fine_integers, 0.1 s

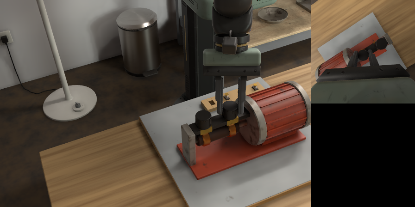R 722 -345 139, 36 -19 -91, -46 -89 0, 31. Camera 1266 -674 706, -72 22 -65, 36 93 -8
72156,-34512,13858,28939,-7022,6167,3112

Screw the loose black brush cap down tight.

72222,-34555,13762,25665,-13526,5503,2504
